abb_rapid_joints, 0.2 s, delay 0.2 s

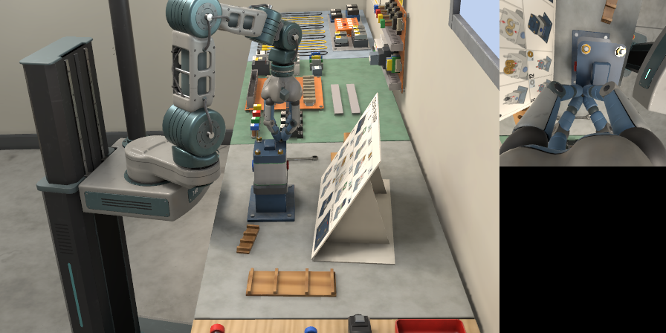R joints 25 -83 -1 120 1 66 -95, 361 161 993, -4 -7 -100, -88 48 0, 6, tips 0 -13 158, 12 0 158, 0 12 158, -13 0 158. Torso joints 585. Base. Camera 767 -1436 1713, -27 86 -44, 96 27 -5
MoveAbsJ [25.1,-82.6,-1.5,120.2,0.9,65.9,-94.8], vmax, fine, tool0;
g_MoveTo 6.1;
Set_thumb [0.0,-12.9,158.1];
Set_index [12.3,0.0,158.0];
Set_middle [0.0,12.2,157.6];
Set_ring [-12.6,0.0,157.9];
Set_torso [584.9];
Set_base [0.0,0.0,0.0];

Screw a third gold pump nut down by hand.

MoveAbsJ [25.6,-83.1,-1.1,120.3,0.7,65.6,-42.4], vmax, fine, tool0;
g_MoveTo 0.0;
Set_thumb [0.0,-9.8,156.0];
Set_index [10.7,0.0,157.4];
Set_middle [0.0,10.2,157.6];
Set_ring [-10.3,0.0,156.9];
